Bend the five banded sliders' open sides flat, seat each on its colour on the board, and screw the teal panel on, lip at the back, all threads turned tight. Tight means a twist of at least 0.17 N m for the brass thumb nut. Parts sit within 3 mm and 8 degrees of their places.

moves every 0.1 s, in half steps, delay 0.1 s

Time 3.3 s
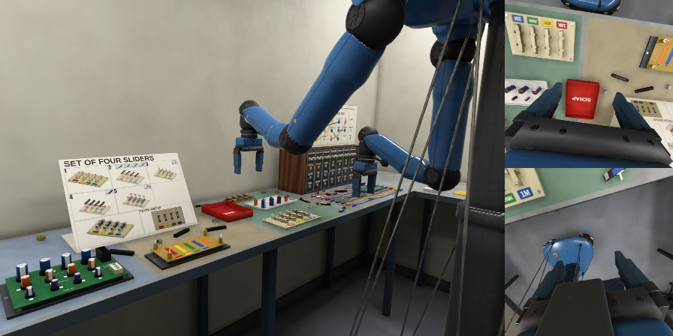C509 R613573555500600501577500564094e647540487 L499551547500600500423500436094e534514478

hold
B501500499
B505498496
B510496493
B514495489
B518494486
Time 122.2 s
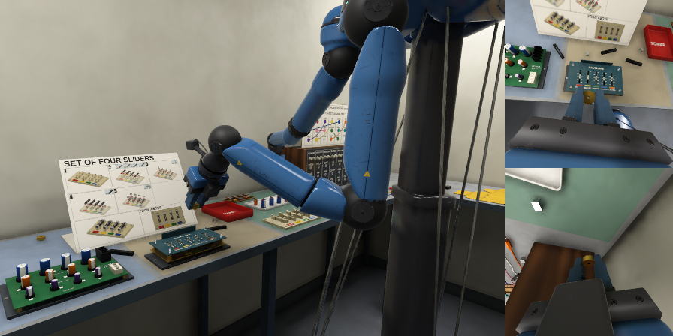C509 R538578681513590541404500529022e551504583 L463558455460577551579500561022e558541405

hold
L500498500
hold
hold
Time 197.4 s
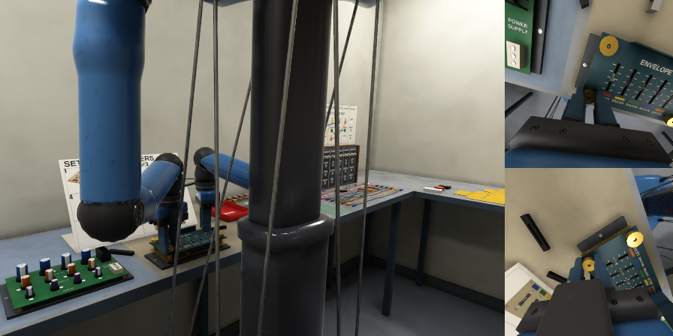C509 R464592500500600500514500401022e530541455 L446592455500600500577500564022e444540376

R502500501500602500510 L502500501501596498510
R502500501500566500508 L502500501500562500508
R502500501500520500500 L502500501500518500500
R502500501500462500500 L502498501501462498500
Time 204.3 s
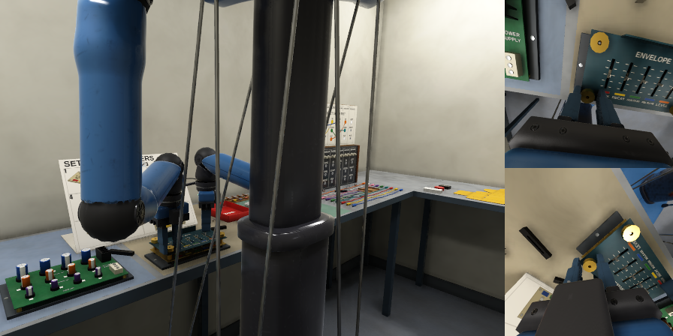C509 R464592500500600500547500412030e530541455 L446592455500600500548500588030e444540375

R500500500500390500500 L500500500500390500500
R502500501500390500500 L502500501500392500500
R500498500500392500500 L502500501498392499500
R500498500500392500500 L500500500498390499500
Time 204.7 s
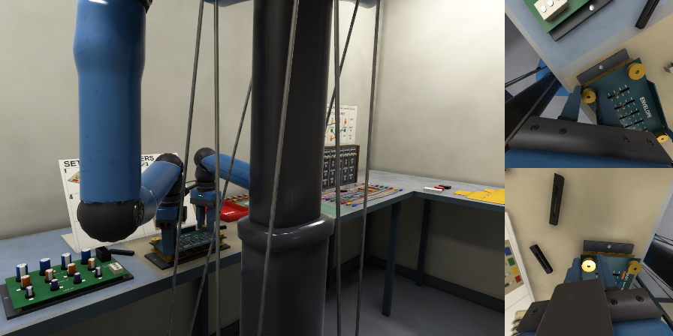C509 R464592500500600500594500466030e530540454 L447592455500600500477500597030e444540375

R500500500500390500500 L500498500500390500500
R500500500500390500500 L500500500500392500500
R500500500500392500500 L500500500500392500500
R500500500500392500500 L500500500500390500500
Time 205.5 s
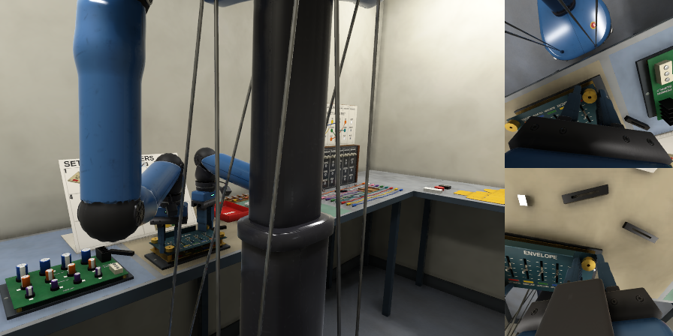C509 R464592500500600500513500599030e530541455 L447592455499600500410500456030e444540375

R500500500500392500500 L500498500500390500500
R500500500500392500500 L501498498501392498500
R500500500502392501500 L500500500501392498500
R501500498502390501500 L500500500498390499500
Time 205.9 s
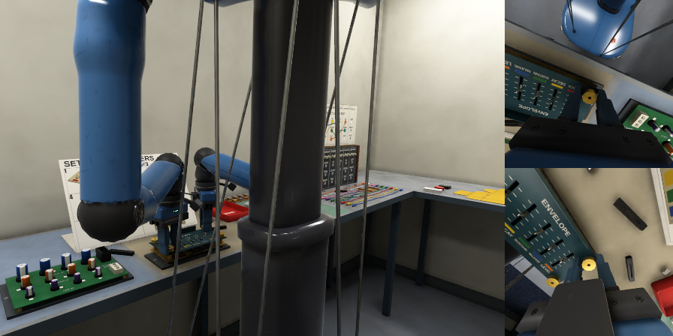C509 R464592500500600500443500582030e530541454 L446592455500600500462500407030e444540375

R501500498500390500500 L500500500498390499500
R500498500500392500500 L500500500500392500500
R500498500500392500500 L500500500500392500500
R500500500500392500500 L501500498500392500500
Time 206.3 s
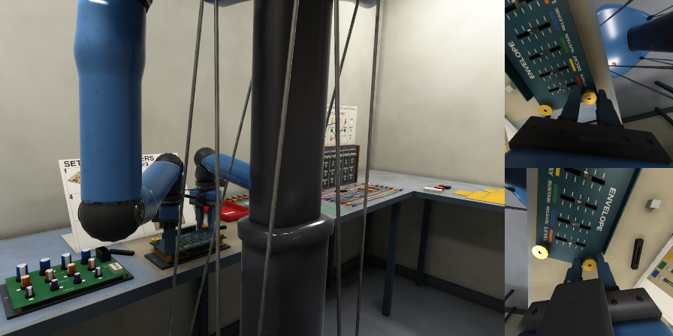C509 R464592500500600500401500513030e530540454 L447592455500600500544500410030e444540376

R500500500500398500470 L501500498500398500470
R500500500500432500500 L500498500500432500500
R500500500500470500500 L500498500500470500500
hold
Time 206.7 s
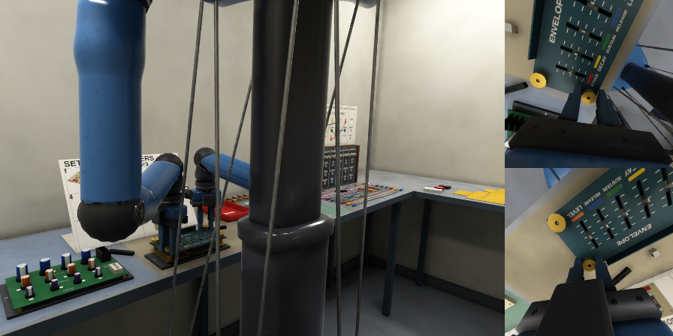C509 R464592500500600500408500461022e530541455 L446592455500600500583500445023e444540375

hold
hold
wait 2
R502500501500546500500 L502500501500546500500
R502500501500594500500 L502500501500594500500
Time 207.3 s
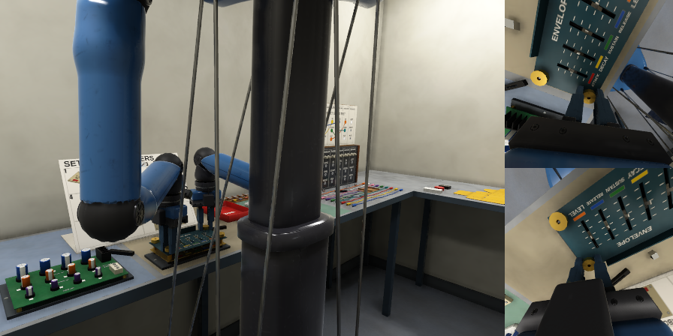C509 R464592500500600500406500466022e530540455 L446592455500600500580500440022e444540375

R502500501500608500500 L500500500500608500500
R502500501500608500500 L500500500500608500500
R502500501500610500500 L500500500500608500500
R502500501500610500500 L499500502502610501500
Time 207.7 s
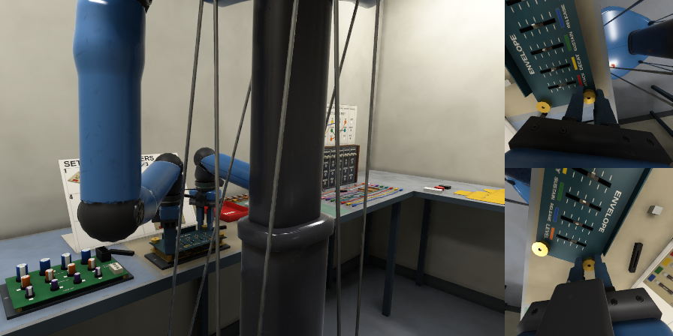C509 R464592500500600500416500554022e530541455 L446592455500600500501500400022e444540375

R502500501500610500500 L499500502502610501500
R502500501500610500500 L501500502502608501500
R502500501500610500500 L501500502502608501500
R502500501500608500500 L501500502500610500500
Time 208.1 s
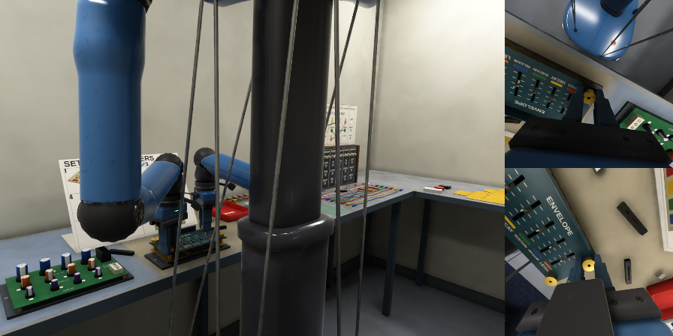C509 R464592500500600500485500599022e530540454 L446592455500600500426500432022e444540375

R502500501500608500500 L501500502500610500500
R502500501500610500500 L501500502502610499500
R502500501500610500500 L501500502502610499500
R502500501500608500500 L501500502500608500500
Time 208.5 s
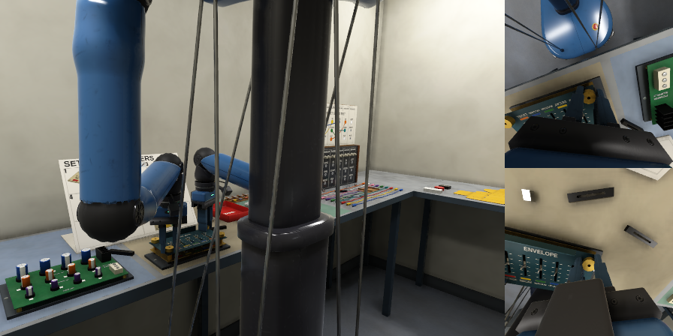C509 R464592500500600500564500577022e530541455 L446592455500600500401500511022e444540375

R502500501500608500500 L501500502500608500500
R502500501500610500500 L503500503500610500500
R502500501500610500500 L503500503500610500500
R502500501500608500500 L503500503501608498500
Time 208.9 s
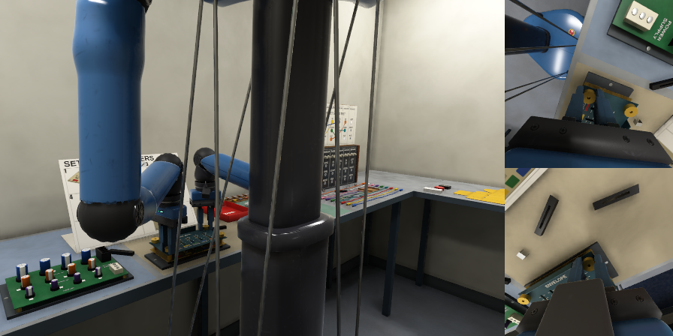C509 R464592500500600500599500515022e530541455 L446592455500600500433500574022e444540375

R502500501499608502500 L503500503501608498500
R502500501499610502500 L503500503501610498500
R502500501500610500500 L504500501501610498500
R502500501500608500500 L504500501501608498500
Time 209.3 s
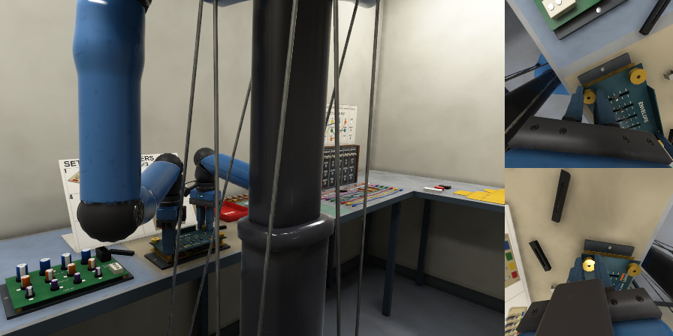C509 R464592500500600500570500429022e530541454 L446592455500600500521500598022e444540375

R502500501500608500500 L504500501501610498500
R502500501500610500500 L504500501501610498500
R502500501500610500500 L504500501501610498500
R502500501500602500510 L504500501501602498510
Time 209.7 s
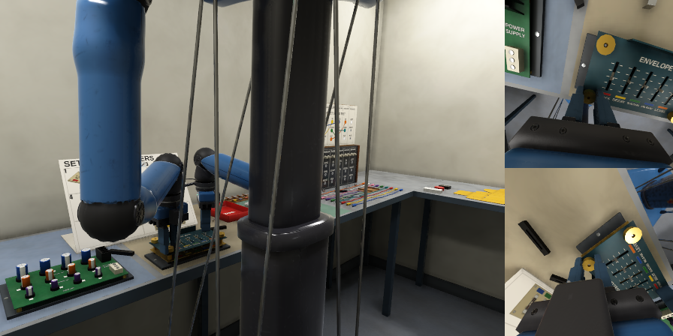C509 R464592500500600500494500400022e530541454 L446592455500600499587501549022e444540376

R502500501500566500508 L502500501501566498508
L502500501501522498500
R502500501500470500500 L502500501501462498500
R500498500500426500500 L502500501500414500500
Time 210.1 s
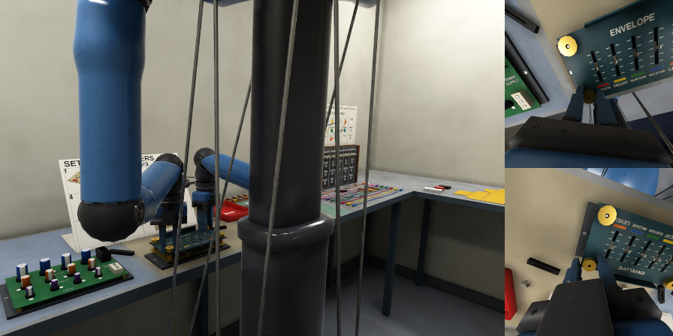C509 R465592500500600500475500403030e530541454 L447592455500600500594500535032e444540376

R500498500500408500500 L500500500500394500500
R498500499500406500500 L500500500500390500500
R498500499500408500500 L501500498500390500500
R500500500500406500500 L500500500500392500500
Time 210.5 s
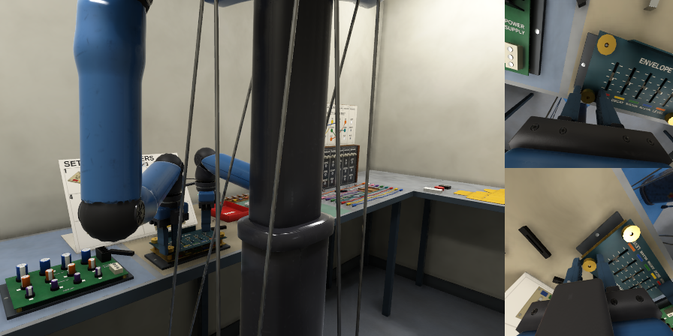C509 R464592500500600500544500410030e530541454 L447592455500600500538500593030e444540375

R502500501500406500500 L500498500500392500500
R500500500500408500500 L500498500500392500500
R500498500500406500500 L500500500500390500500
R500498500500406500500 L500500500500390500500
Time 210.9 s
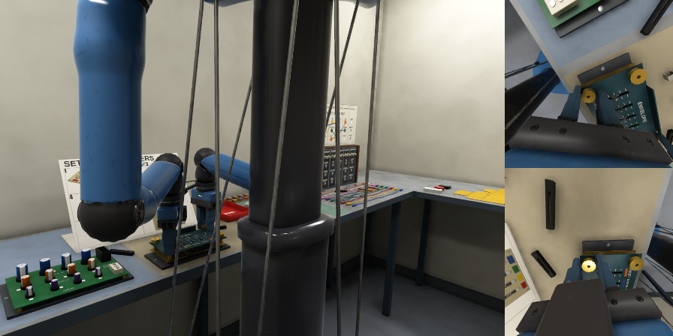C509 R464592500500600500593500462030e530540454 L446592455500600500456500590030e444540375

R500500500500408500500 L500500500500392500500
R500500500500408500500 L500500500500392500500
R500500500500406500500 L500500500500390500500
R500500500500406500500 L500500500500390500500
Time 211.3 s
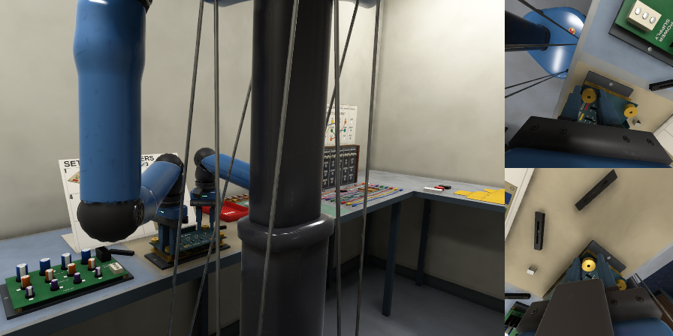C509 R464592500500600500597500523030e530540454 L446592455499600500407499538030e444540375

R501500498500406500500 L500500500501392498500
R500498500500408500500 L500500500501392498500
R500498500500408500500 L500498500498390499500
R500500500500406500500 L500498500498392499500
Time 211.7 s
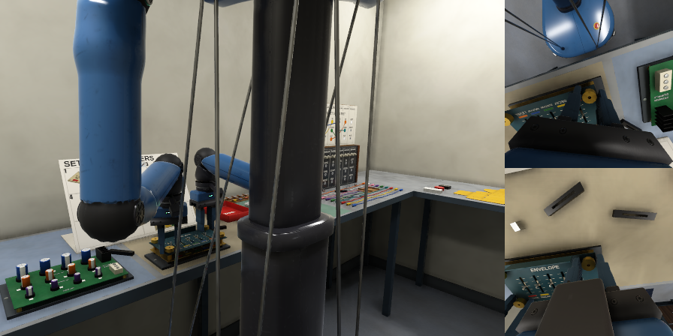C509 R464592500500600500558500582030e530540454 L446592455500600500410500456030e444540375

R500500500500406500500 L500500500500392500500
R500500500500408500500 L501500498500392500500
R500500500500408500500 L501500498500392500500
R500500500500406500500 L500500500500390500500
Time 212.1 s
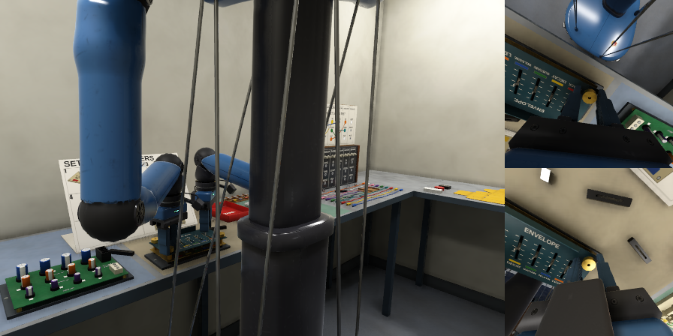C509 R464592500500600500490500599030e530541455 L446592455500600500472500404030e444540375

R500498500502406501500 L500500500500390500500
R500498500502408501500 L500500500500390500500
R500500500500408500500 L500500500500392500500
R500500500500412500470 L500498500500400500470
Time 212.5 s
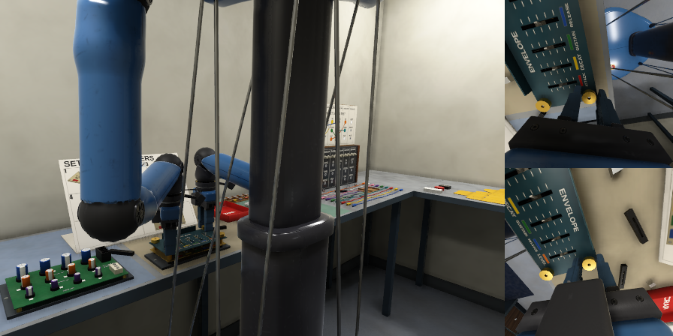C509 R464592500500600500427500568030e530541454 L446592455500600500553500415030e444540375

R500500500500442500500 L500498500500432500500
R501500498500476500500 L500500500500470500500
hold
hold
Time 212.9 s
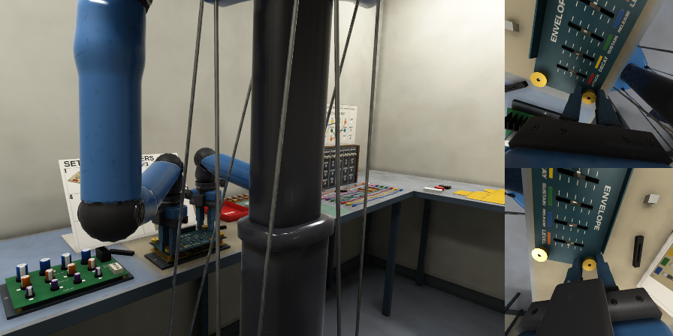C509 R464592500500600500407500537022e530540454 L446592455500600500583500445023e444540375

L500500500500500500500
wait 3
R502500499500542500500 L500500500500550500500
R502500499500584500500 L500500500500598500500
R502500499500598500500 L500500500500612500500
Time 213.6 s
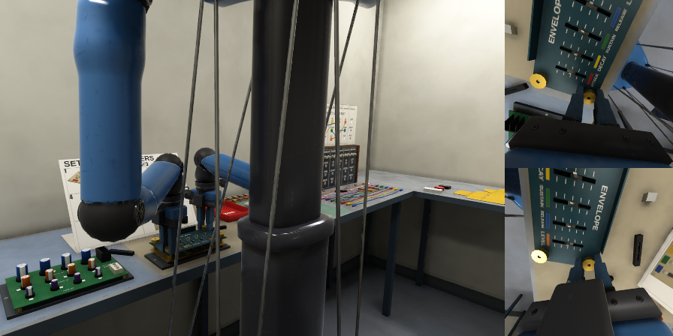C509 R464592500500600500423500564022e530540454 L446592455500600500558500418022e444540375

R502500499500600500500 L500500500500614500500
R502500499498602499500 L500500500500614500500
R502500501498602499500 L499500502500612500500
R502500501500600500500 L499500502500614500500
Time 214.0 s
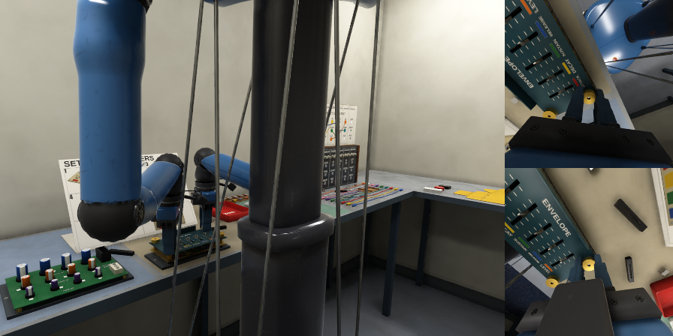C509 R464592500500600500479500598022e530540454 L447592455500600500486500401022e444540375

R502500501500600500500 L499500502500614500500
R502500501498600499500 L499500502501614498500
R502500501498600499500 L501500502501614498500
R502500501500602500500 L501500502502614501500
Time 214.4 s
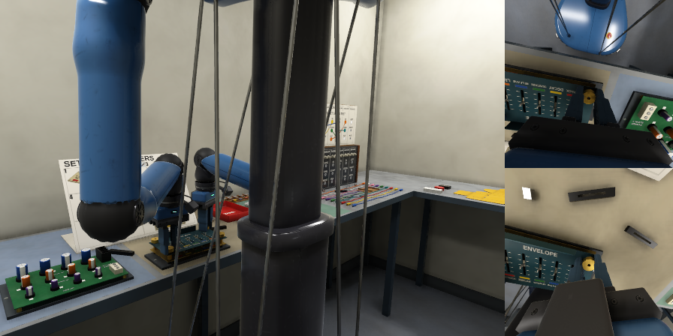C509 R464592500500600500551500586022e530540454 L446592454500600500415500448022e444540375

R502500501500602500500 L501500502502614501500
R502500501500600500500 L501500502502614501500
R502500501500596500500 L501500502501610498500
R502500501500582500500 L503500503501590498500
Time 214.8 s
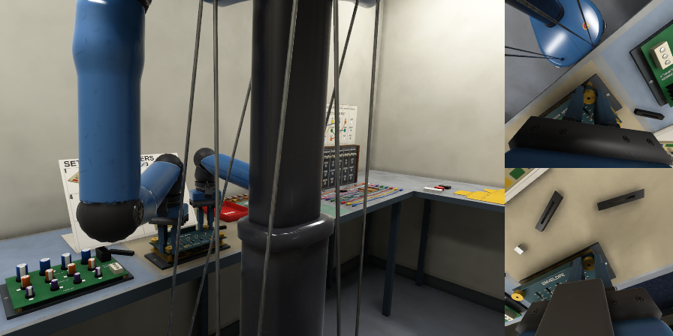C509 R464592500500600500599500517022e530540454 L446592454500600500409500541022e444540375

R502500501500568500500 L503500503502570501500
R502500501500562500500 L503500503502562501500
R502500501500560500500 L503500503501562498500
R502500501500560500500 L503500503501562498500
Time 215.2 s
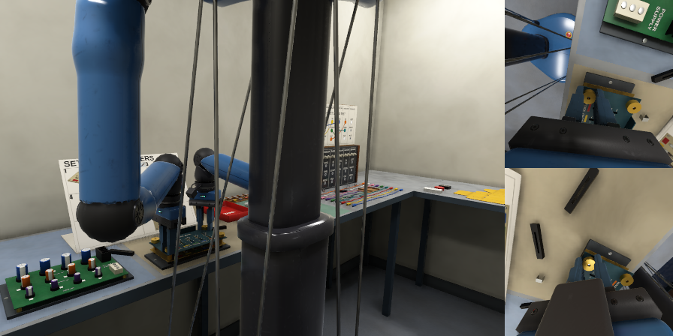C509 R464592500500600500595500468022e530540455 L446592455500600500440500580022e444540375

R502500501500560500500 L503500503500562500500
R502500501500562500500 L503500503502562501500
R504500501500564500500 L503500503502564499500
R504500501500562500500 L502500501500564500500
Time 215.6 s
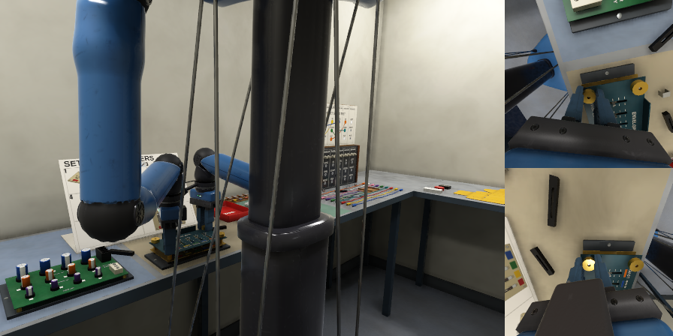C509 R464592500500600500575500433022e530541455 L446592455500600500476500597024e444540375

R502500501500562500500 L499500502500562500500
R502500499500564500500 L499500502500562500500
R501500498500560500500 L499500502502558501500
R500500500498536499500 L499498502502536501500
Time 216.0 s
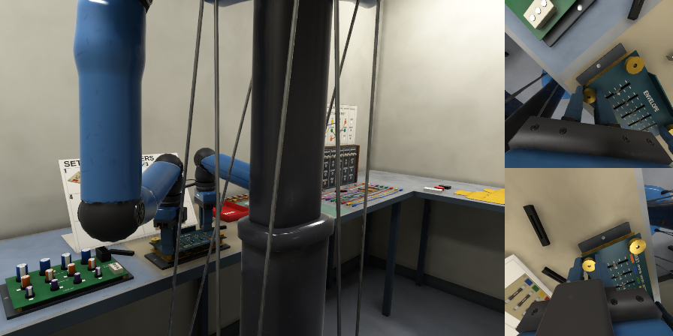C509 R464592500500600501536501407024e530540454 L447592455500600499523501597023e444540375

hold
R502500501500502500500 L501498502
hold
R500500500500500500510 L501498502500500500510
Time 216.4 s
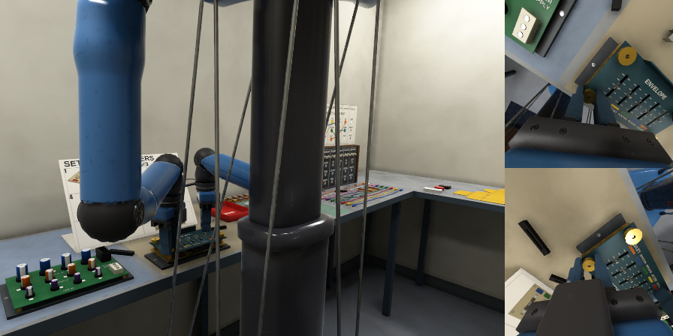C509 R464592500500600500526500404023e530541454 L446592455500600500533500594022e444540375

R500500500500500500507 L501498502500500500508
hold
hold
hold
hold
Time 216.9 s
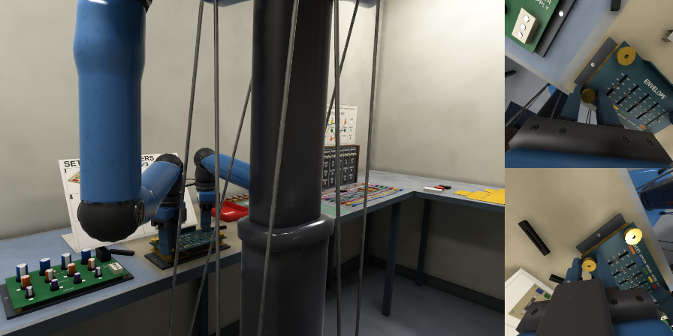C509 R464592500500600500526500404030e530540455 L447592455500600500533500594030e444540376

R500492500 L501494498
R501462498 L499464498
R502434499500500500540 L501436496500500500540
R509434490 L510434488
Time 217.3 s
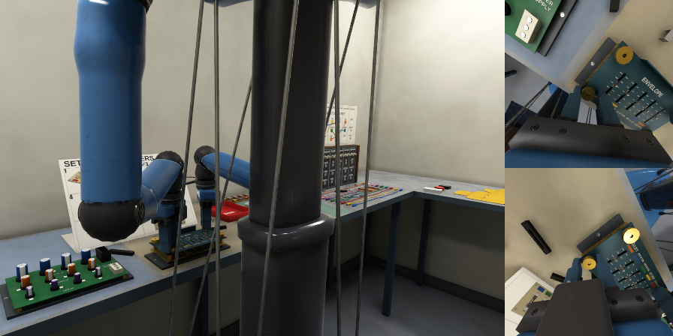C509 R465586500500600500526500404030e529541455 L446587455500600500533500594030e444540376

R518446481501500502500 L520446481502500501500
R522452475505500506500 L523452478507500498500
R520456477506500508500 L523456480511500497500
R512472487504500507500 L514472488
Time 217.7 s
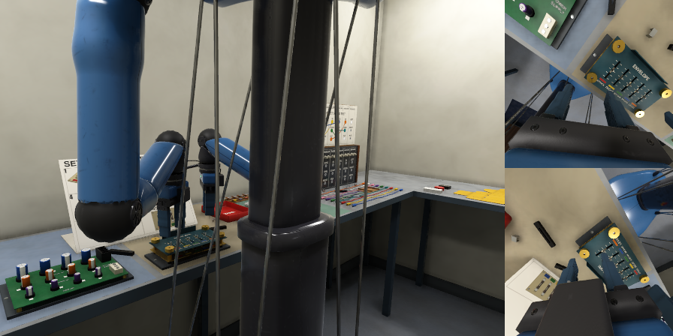C509 R469573496496600503526504404067e534540452 L451573450501600505533495594070e443540372

hold
L499500502500500500500
R498502501
hold
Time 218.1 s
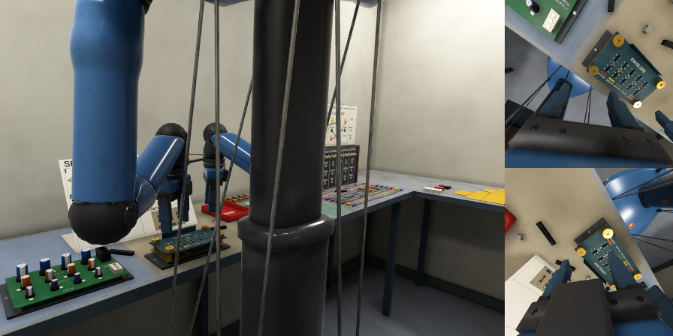C509 R469572495494600504526505404070e535540451 L452572450501600506533494594070e443540371

hold
hold
hold
hold
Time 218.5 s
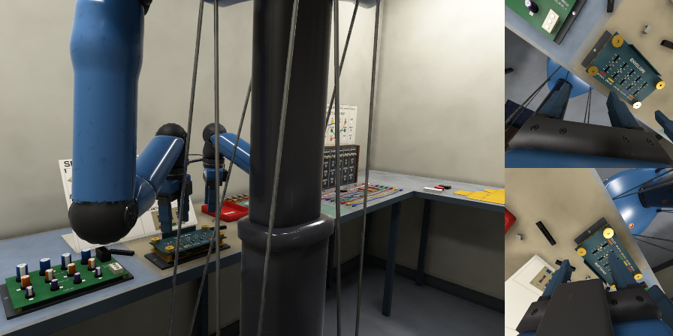C509 R469572495494600504526505404070e535540451 L452572450501600506533494594070e443540371

hold
hold
hold
hold
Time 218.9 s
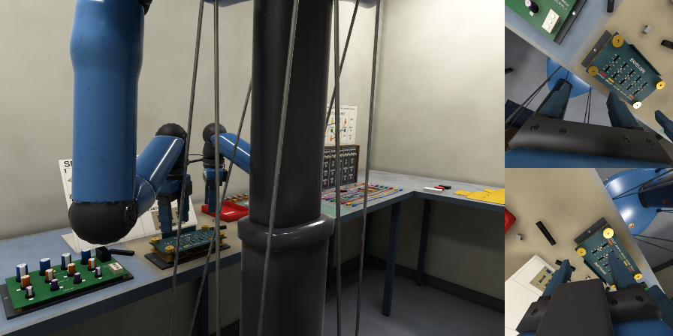C509 R469572495494600503526505404070e535540451 L452572450501600506533494594070e443540371

hold
hold
hold
hold
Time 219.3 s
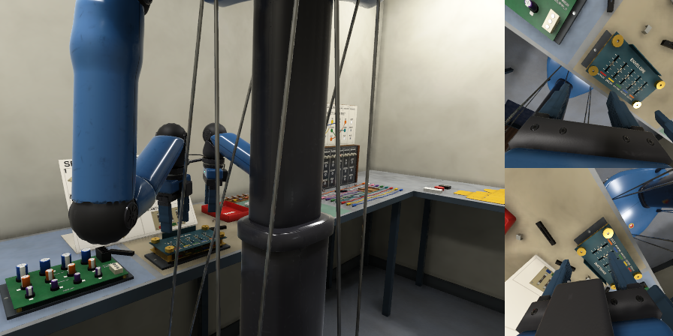C509 R469572495494600503526505404070e535540451 L452572450501600506533494594070e443540371

done
